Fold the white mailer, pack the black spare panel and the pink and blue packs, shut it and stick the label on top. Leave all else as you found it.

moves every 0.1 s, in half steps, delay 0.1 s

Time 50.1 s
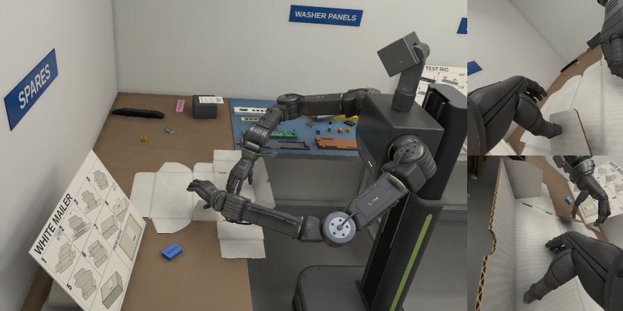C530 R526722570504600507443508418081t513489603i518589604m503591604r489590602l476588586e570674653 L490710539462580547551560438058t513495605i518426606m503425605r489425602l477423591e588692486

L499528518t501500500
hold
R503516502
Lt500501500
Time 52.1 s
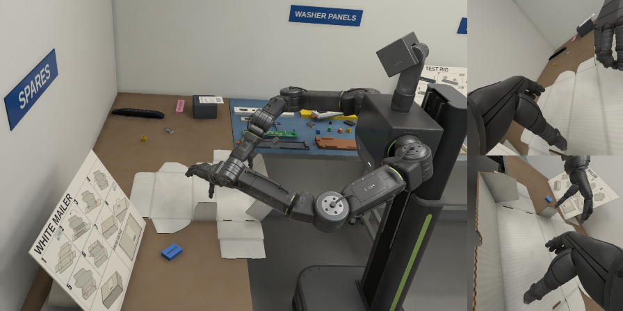C530 R524708581497600500430498429081t513489603i518589604m504588605r489590602l476588586e575669665 L491698544480595524561531427081t512512603i518411604m503411606r489411602l477414587e580674486

R493440584481534521500 L604510544470492471500
R507446587481528521500 L615522548472492472500t500499500
R543472582486512520500 L618532552473494475500
R577502574493492519500 L614542554475494476500
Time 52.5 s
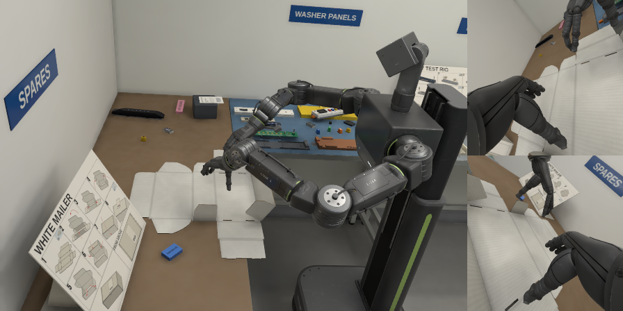C530 R521699593486599492419484443081t513489603i518589604m504589605r489590602l476588586e584667678 L503698548493599508567510427081t513511603i518411604m503410606r489410602l477414587e580669483

R605526563499478518500 L596564553481496480500
R612538553503470515500 L575584550489498487500
R592552541503472511500 L550594541
R557566528504474509500 L531590530
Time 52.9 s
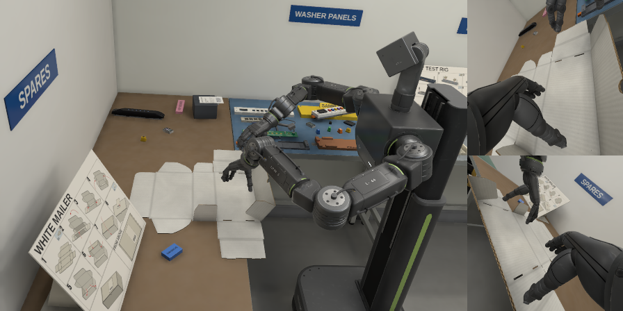C530 R535699606474596486425471440081t513489603i518589604m504589605r489590602l476588586e601665691 L523707557506600493570491429081t513510603i518411604m503410606r489410602l477414587e580671483

R510574510 L519576515e506532510
R476574498 L508560507
R468552491 L504538500
R481528493
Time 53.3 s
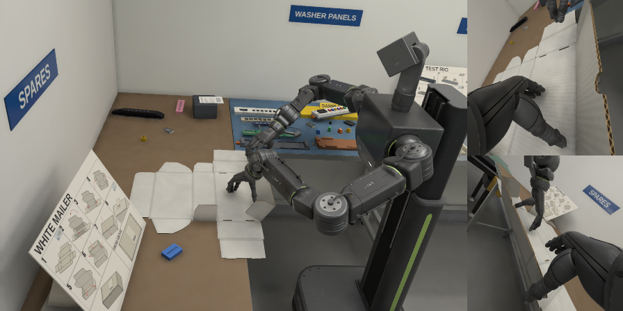C530 R541709609472595485433469432081t513489603i518589604m504589605r489590602l476588586e608667695 L527720561507599492570490429081t513510603i518411604m503410606r489410602l477413586e581677485

hold
hold
L501514498
Lm501499501
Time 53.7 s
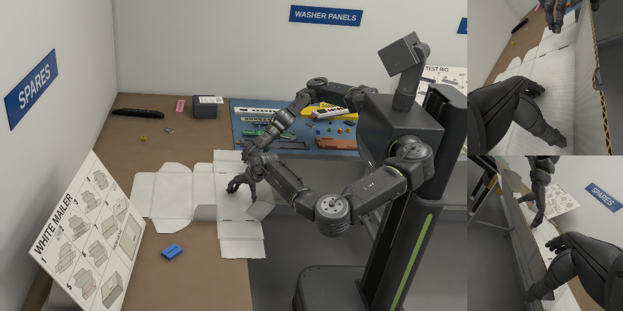C530 R538714609472595485434469432081t513489603i518589604m504589605r489590602l476588586e606669693 L527722561505600494570493429081t513510603i518411604m503411604r489410602l477413586e582678485

hold
Lm501498502
R498498499
hold
Lm500497502
R498500499
hold
Lm500496501
hold
hold
Lm500495500
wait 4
Lm501495500
Lm501494500
hold
hold
Lm500494500
hold
R487494502498500499500
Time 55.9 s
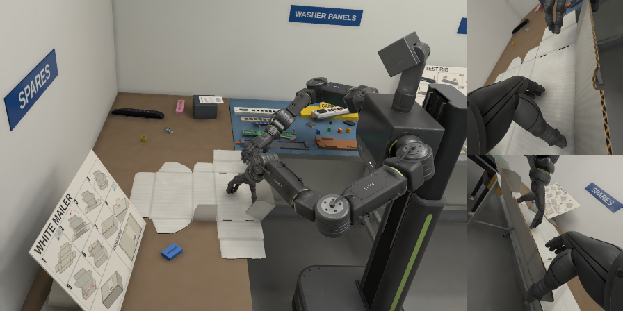C530 R537714608472595485434469432081t513489603i518589604m504589605r489590602l476588586e606669693 L527722561504600495570493429081t513510603i518411604m504411605r489410602l477413586e582678484

R466480503496504500500
R443466502492510498500
R431458495488516497500e466494483 Lm500493500
R431456483482522494500
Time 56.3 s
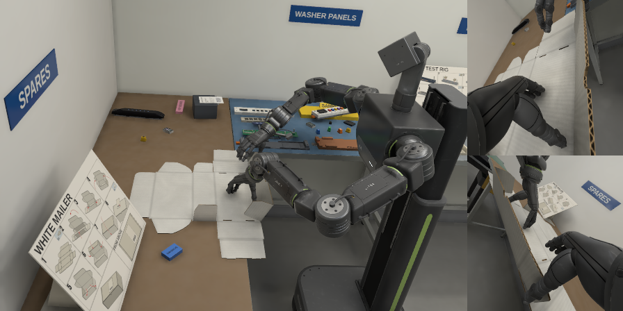C530 R533711609472595484432468434081t513489603i518589604m504589605r489590602l476588586e604668692 L527722561504600494570493429081t513510603i518411604m503411605r489410602l477413586e582678485

R437460466481526493500
R449466448477528492500
R466476430477530492500t500503501
R489490422477530492500
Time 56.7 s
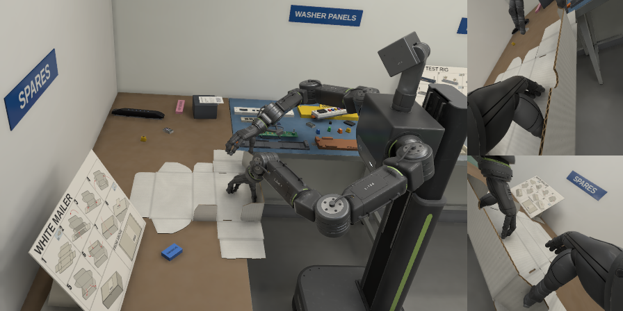C530 R523705605473594477423465447081t511486602i518589604m504589605r489590602l476588586e596670687 L527722561504600494570493429081t513510603i518411604m503411605r489410602l477413586e582678484

R514504420477526492500t504505502
R534518432481518493500t505505502 Lm500492499
R547528451483510497500t506506502
R546528469489504498500t506503501 Lm500492499
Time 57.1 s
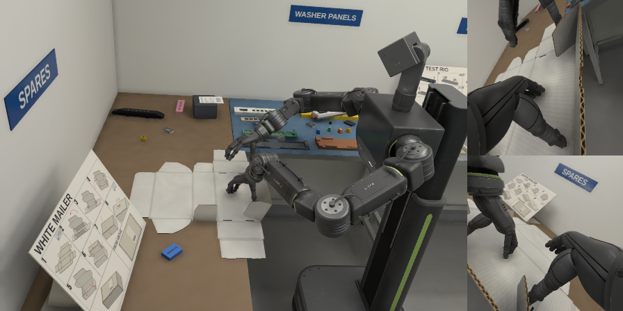C530 R523705591474591469414463464081t510490603i518589604m504589605r489590602l476588586e591677680 L527722561504600495570493429081t513510603i518411604m503411605r489410602l477413586e582678484

R531518486493502500500
hold
R505504499498500499500t502498500 Lm500492500
R500502500t501497499
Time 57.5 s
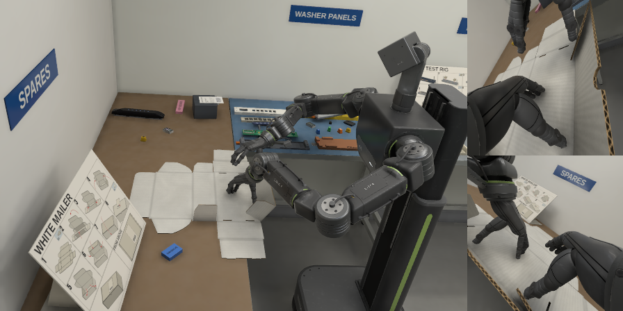C530 R528707588473590465414461467081t514493604i518589604m504589605r489590602l476588586e592682679 L527722561504600494570493429081t513510603i518411604m503410605r489410602l477413586e582678484

hold
hold
Rt501497499
hold
Rt501498499
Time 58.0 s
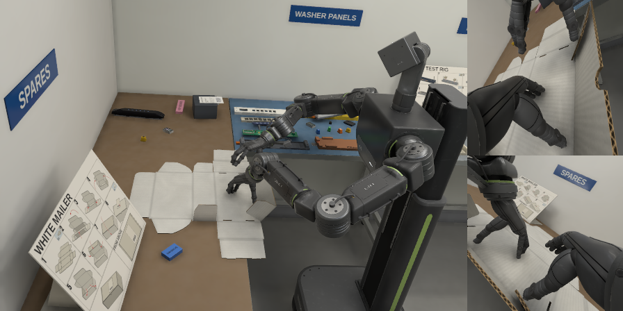C530 R528708588473590465414462467081t515492604i518589604m504589605r489590602l476588586e593682679 L527722561504600495570493429081t513510603i518411604m504410605r489410602l477413586e582678484

Rt500499499
Rt500500499
Rt501501500
Rt499502500
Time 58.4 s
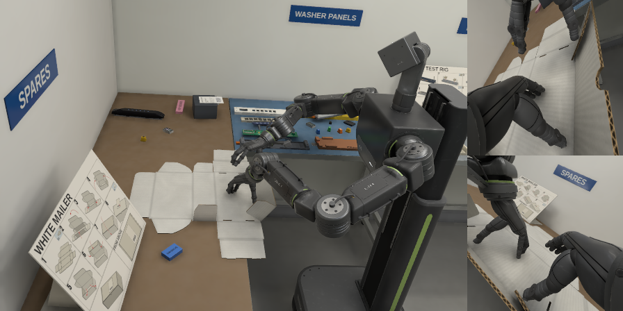C530 R528708588473590465414462467081t515492603i518589604m504589605r489590602l476588586e593682679 L527722561504600495570493429081t513510603i518411604m504411605r489410602l477413586e582678484

Rt498502500
Rt500501500
Rt499500500
Rt503499500
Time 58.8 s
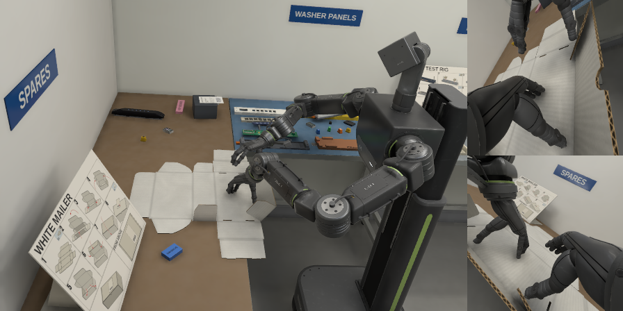C530 R528707588473590465414462467081t514494603i518589604m504589605r489590602l476588586e593682679 L527722561504600495570493429081t513510603i518411604m504410605r489410602l477413586e582678484

Rt502499500
Rt501499500
Rt498499500 Lm500491499
Rt501499500
